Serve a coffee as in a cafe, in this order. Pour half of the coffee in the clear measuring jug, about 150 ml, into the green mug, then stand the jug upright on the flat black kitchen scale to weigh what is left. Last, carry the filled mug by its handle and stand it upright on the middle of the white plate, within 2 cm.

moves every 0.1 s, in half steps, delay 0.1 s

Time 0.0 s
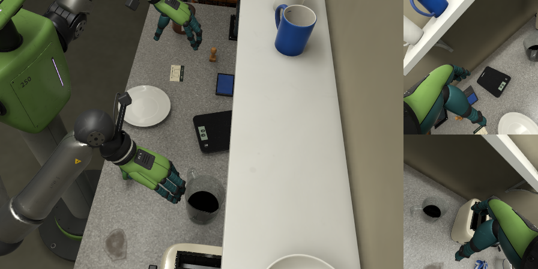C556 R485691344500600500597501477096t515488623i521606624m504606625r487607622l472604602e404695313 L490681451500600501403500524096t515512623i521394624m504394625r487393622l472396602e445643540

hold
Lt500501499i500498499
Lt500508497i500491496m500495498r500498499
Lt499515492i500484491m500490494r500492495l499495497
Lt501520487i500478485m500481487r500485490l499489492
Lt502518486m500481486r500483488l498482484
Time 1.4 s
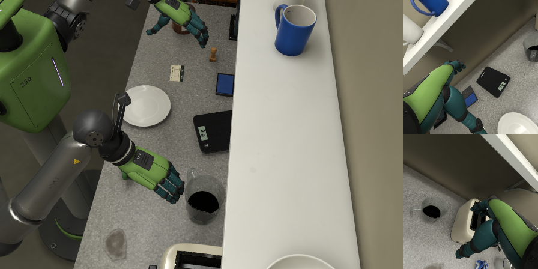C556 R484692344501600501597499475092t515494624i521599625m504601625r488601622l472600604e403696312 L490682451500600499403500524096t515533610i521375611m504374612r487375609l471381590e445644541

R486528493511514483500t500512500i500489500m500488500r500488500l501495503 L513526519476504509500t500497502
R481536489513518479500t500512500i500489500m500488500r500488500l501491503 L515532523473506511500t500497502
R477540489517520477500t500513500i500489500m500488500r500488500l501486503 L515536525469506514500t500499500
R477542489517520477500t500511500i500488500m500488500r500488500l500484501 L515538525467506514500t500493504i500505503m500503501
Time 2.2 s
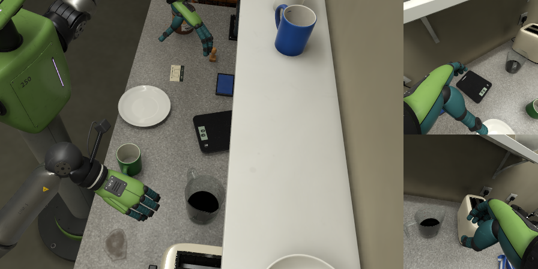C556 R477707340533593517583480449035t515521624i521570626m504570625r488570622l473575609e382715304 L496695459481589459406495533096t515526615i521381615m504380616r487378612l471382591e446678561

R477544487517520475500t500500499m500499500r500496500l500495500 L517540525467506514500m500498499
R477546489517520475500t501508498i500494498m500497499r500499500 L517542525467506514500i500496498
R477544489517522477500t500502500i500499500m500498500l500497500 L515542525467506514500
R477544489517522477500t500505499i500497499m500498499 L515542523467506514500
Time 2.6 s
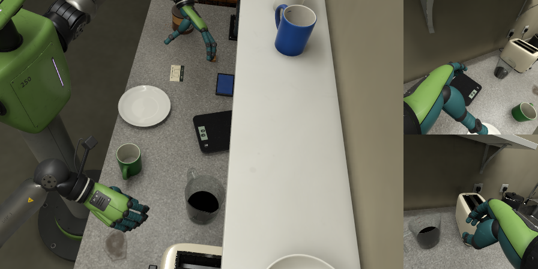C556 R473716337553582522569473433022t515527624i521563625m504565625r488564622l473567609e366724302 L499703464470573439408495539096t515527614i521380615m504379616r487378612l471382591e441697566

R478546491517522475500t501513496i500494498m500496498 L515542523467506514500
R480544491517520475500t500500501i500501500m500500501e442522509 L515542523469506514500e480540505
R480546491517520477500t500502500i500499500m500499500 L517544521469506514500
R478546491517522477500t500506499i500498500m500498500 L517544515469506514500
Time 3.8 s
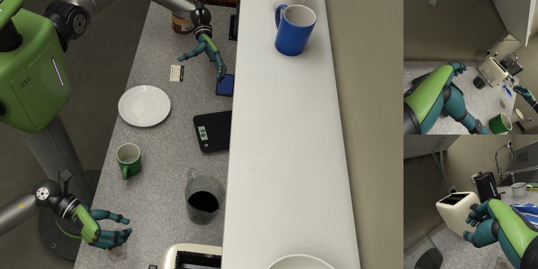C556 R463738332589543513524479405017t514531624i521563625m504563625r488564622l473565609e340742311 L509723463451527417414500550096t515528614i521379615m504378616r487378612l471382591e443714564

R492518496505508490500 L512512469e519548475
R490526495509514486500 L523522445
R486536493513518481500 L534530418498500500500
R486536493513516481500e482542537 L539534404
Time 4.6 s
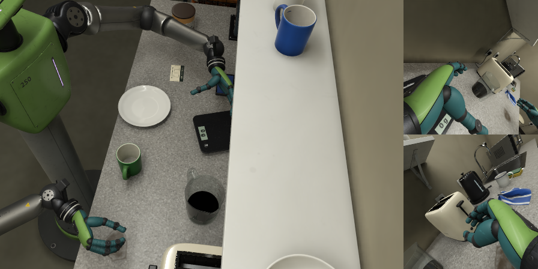C556 R458748330597524501504489401017t514531624i521563625m504563625r488564622l473565609e334756323 L522733434451525417414500551096t515528614i521379615m504378616r487378612l471382591e461738540

L539534404498500500500
L539536406
L539536408
L539536406
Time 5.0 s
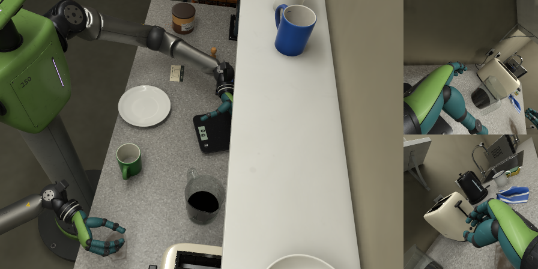C556 R458749330597523500502491400017t514531624i521563625m504563625r488564622l473565609e334757324 L531741413450524417414500552096t515528614i521379615m504378616r487378612l471382591e470745519

L537536408500498502500e525500403
L531536410e519496405
L524534417e511496407
L510534427e502500422
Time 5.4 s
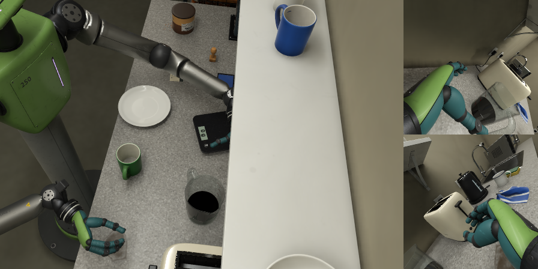C556 R458749330597523500503491400017t514531624i521563625m504563625r488564622l473565609e334757323 L539748392450523417414500552096t515528614i521379615m504378616r487378612l471382591e476745497

L497534440e497504442
L488528457e492508464
L482522471e491512482
L485516483e494510492
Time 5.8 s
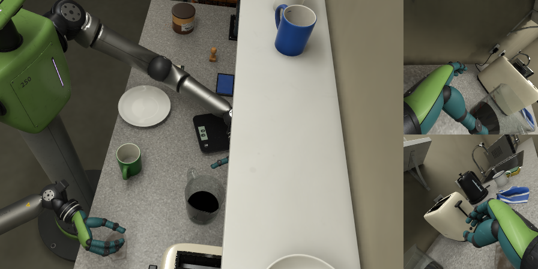C556 R458749330597523500503491400017t514531624i521563625m504563625r488564622l473565609e334757323 L539754379450523416414500551096t515528614i521379615m504378616r487378612l471382591e475746483

L489510489498500500500e496506498
Le498504498
hold
hold
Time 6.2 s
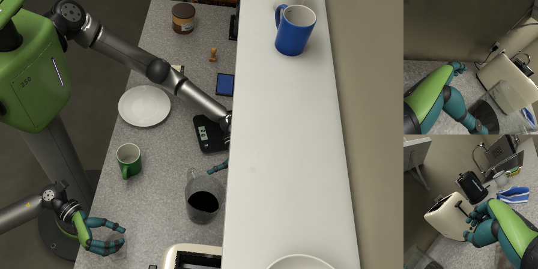C556 R458749330597523500503491400017t514531624i521563625m504563625r488564622l473565609e334757323 L537757376450522416414500551096t515528614i521379615m504378616r487378612l471382591e474747482

hold
L494502496500502500500
L488504491500506500500
L477506481500510500500
L469506476500514500500
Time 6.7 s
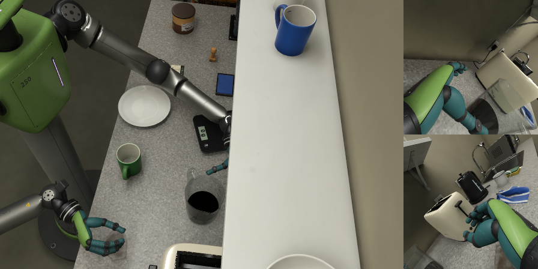C556 R458749330597523500503491400017t514531624i521563625m504563625r488564622l473565609e334757323 L536757375448522417415500553096t515528614i521379615m504378616r487378612l471382591e474747481

L463508472500518500500
L460510470500520500500
L463510474500516500500
L467506480500514500500
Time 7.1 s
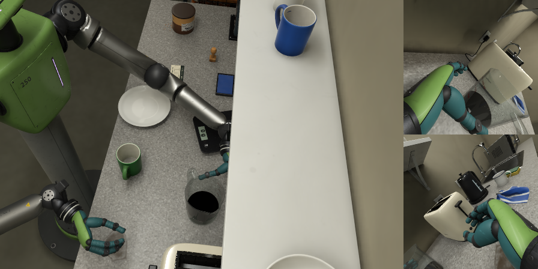C556 R458749330597523500503491400017t514531624i521563625m504563625r488564622l473565609e334757323 L527759369438522424422500563096t515528614i521379615m504378616r487378612l471382591e473747475

L471506481500514500500
L475504483500512500500
L475504485500510500500
L477506487502510500500
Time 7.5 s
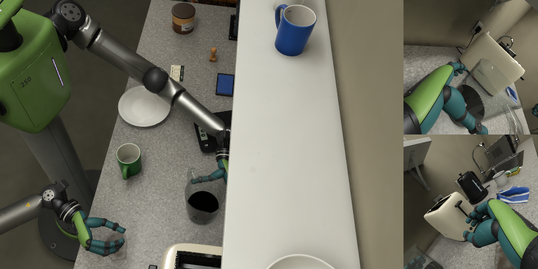C556 R458749330597523500503491400017t514531624i521563625m504563625r488564622l473565609e334757323 L521761365431522431429500571096t515528614i521379615m504378616r487378612l471382591e473747470

L485504489
L490502493500504500500
hold
hold
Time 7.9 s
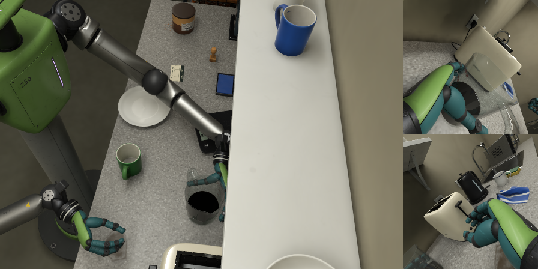C556 R458749330597523500503491400017t514531624i521563625m504563625r488564622l473565609e334757323 L517762363428523435433500574096t515528614i521379615m504378616r487378612l471382591e472746468

hold
Lt500495503i500505504m500505504r500506504l500503503
hold
Li500506504m500505504r500506504
Li500507504m500506503r500505503l500504503
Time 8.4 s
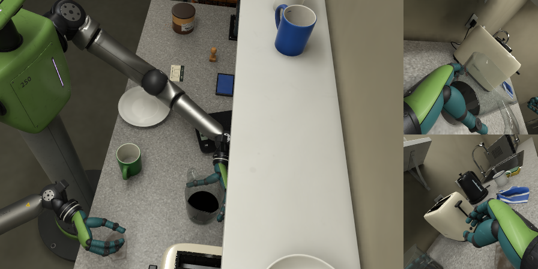C556 R458749330597523500503491400017t514531624i521563625m504563625r488564622l473565609e334757323 L517762363428523435433500574096t515524616i521383618m504383619r487383616l471384594e472746468

Lt500499501i500506504m500506503r500505503l500504503
Lt500498501i500503502m500505503r500505503l500504504
Lt500497502i500500499m500504503r500505503l500506505
Lt500496502m500504502r500505503
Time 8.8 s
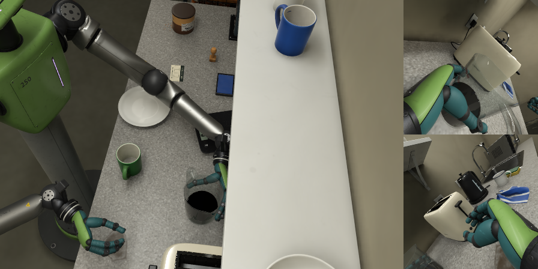C556 R458749330597523500503491400017t514531624i521563625m504563625r488564622l473565609e334757323 L517762363428523435433500574096t515521618i521388621m504389623r488389619l471389597e472746468

Lt501496502m500505502r500505502
Lt501502499m500505502r500506501l501506503
Lt501495501i500501500m500501500r500501500l500503502
Lt500484504i500506502m500504500r500499500
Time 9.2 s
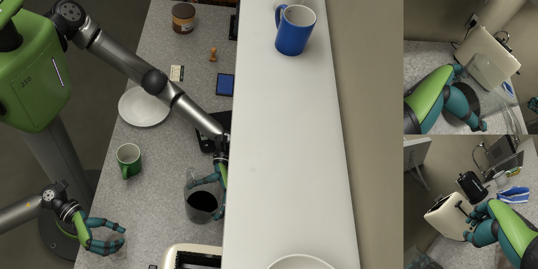C556 R458749330597523500503491400017t514531624i521563625m504563625r488564622l473565609e334757323 L517762363428522435433500574096t515520619i521387619m504392625r488395622l472396602e472746468

Lt500471506i500512504m500506500r500497500l500499500
Lt500472505i500513504m500510501r500499500
Lt500476504m500513502r500507502
Li500513504m500514502
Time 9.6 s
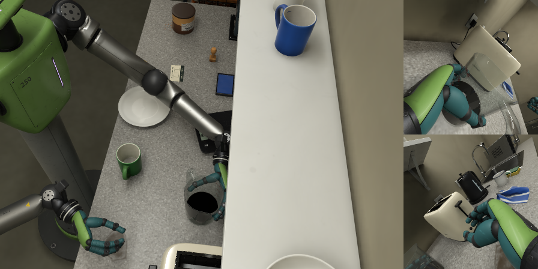C556 R458749330597523500503491400017t514531624i521563625m504563625r488564622l473565609e334757323 L517762363428522435433500574096t514511622i521390620m504391624r487392621l472396603e472746468

hold
hold
L498496500
L498490500
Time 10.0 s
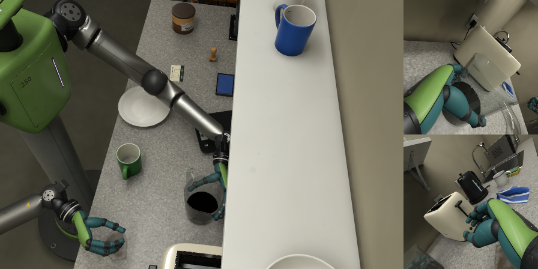C556 R458749330597523500503491400017t514531624i521563625m504563625r488564622l473565609e334757323 L517762363428522435433500574096t514512622i521390621m504391624r487394622l472396603e472746468

L494476506500502500500
L489460513502502500500
L483446523504504500500e517492549
L478432531504506502500e519488559
